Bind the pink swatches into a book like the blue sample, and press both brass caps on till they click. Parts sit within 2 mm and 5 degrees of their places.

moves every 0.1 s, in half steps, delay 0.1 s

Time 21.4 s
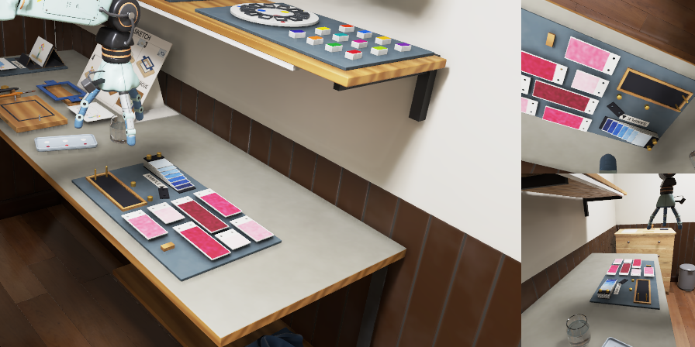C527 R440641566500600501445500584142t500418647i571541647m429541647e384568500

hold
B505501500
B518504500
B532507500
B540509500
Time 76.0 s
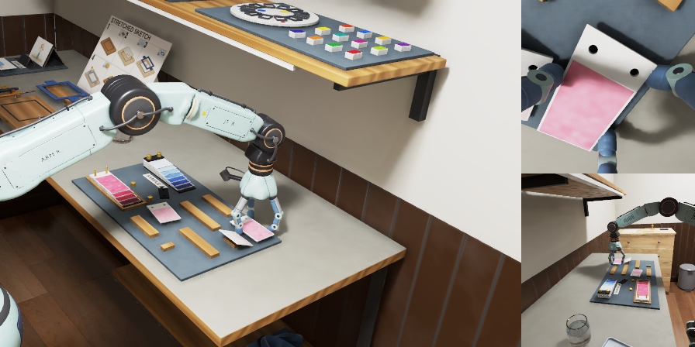C527 R522708585500600500576500565072t500453647i537520646m463520647e451619541

R500484500
R496466500
R479452507
R457452519
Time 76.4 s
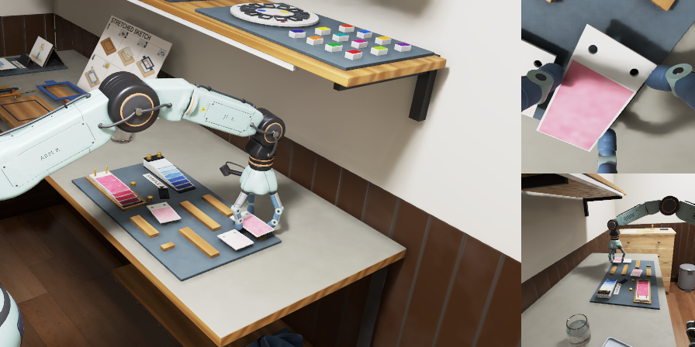C527 R521703585500600500576500565071t500453647i537520646m463520647e451617541

R434468530
R416488537
R407498542
R404500543
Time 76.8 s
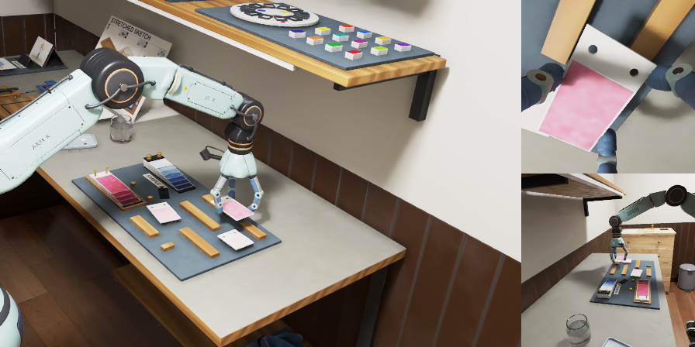C527 R506698592500600500576500565071t500452647i537520646m463520647e442606542

R404500543
R407500542
R407500542
R407500542
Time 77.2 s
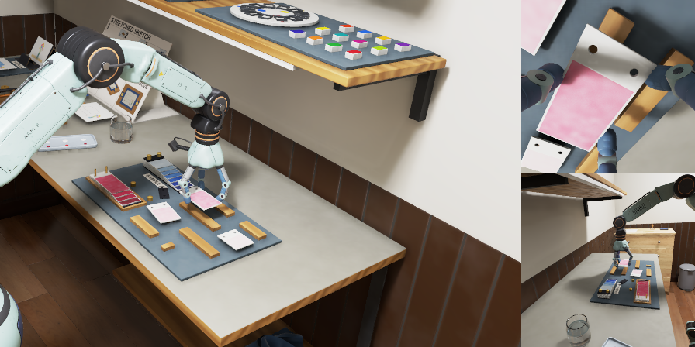C527 R485698601500600500576500565071t500452647i537520646m464520647e431597545

R407500542
R407500542
R404500543
R404500543500502500500
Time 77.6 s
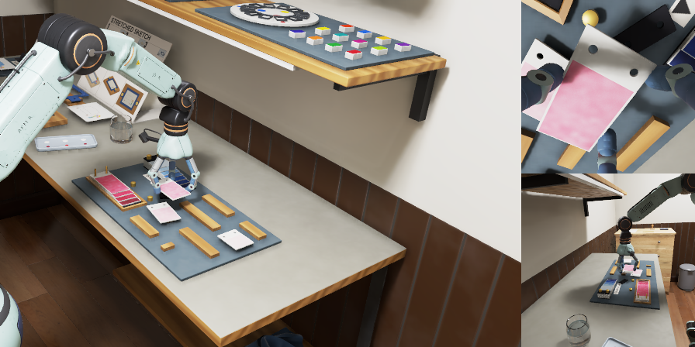C527 R465698610500600500576500565071t500452647i537520646m464520647e422593548

R407500542
R407500542
R407500542
R407500542
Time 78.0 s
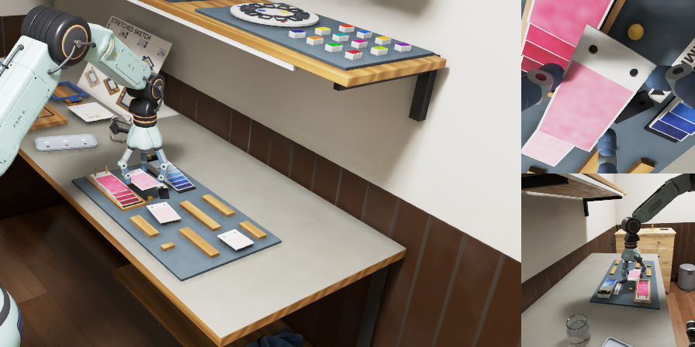C527 R444698619501600499577500564071t500452647i537520646m464520647e413590551

R409502541
R418504536
R440508527
R464510516
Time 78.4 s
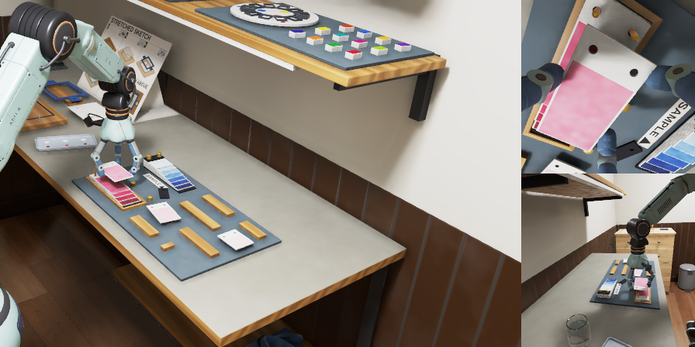C527 R426698627501600499577500564071t500452647i537520646m464520647e406590555

R483508507
hold
hold
R500500500502500501500
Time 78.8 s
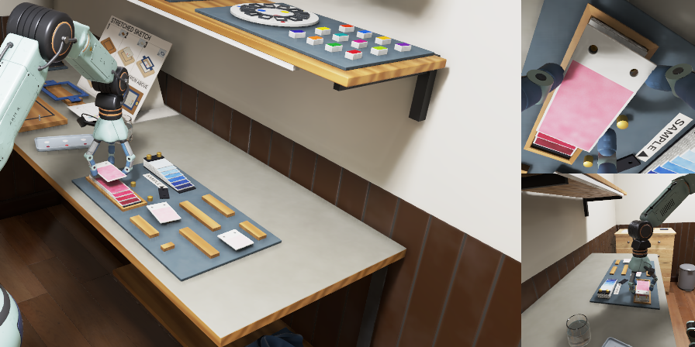C527 R422700629500600500577500564071t500452647i537520646m464520647e404591557

hold
hold
R503504499495498506500
R504506500493498510500i503504501m495506500
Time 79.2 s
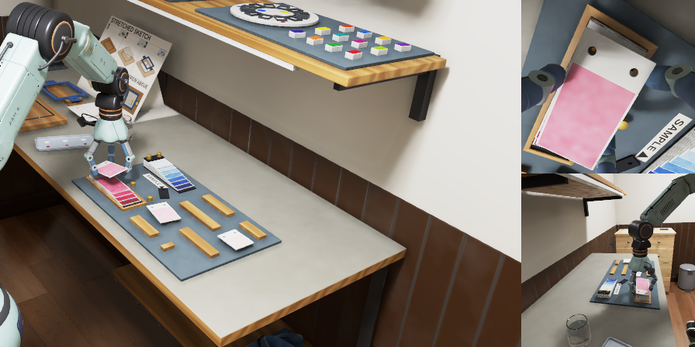C527 R422700629500600500576500564063t500458647i535516646m466515646e404591557

R504510502494500508500m494509501
R502510501498500504500i505508501m495508501
hold
hold
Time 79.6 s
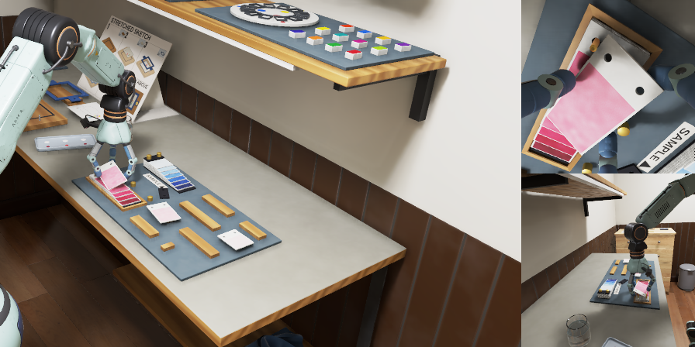C527 R423702629495600497576506565069t500462646i539522647m461522647e406594559

R500500500
hold
Rt500490501i502501500m497501500
R503500499501502498500t500484501i507504500m492504500
R503500499501504498500
R503500499501504498500
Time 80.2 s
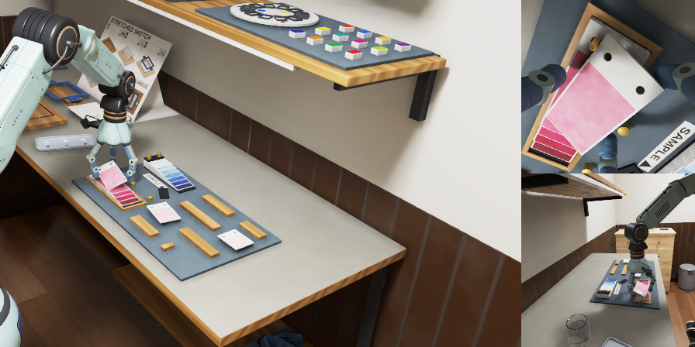C527 R423702629495600497576506565078t500454647i541524647m459524647e406594559

R504500500501506498500
R504500500502506496500
R504500500502506496500
R503500499502506496500
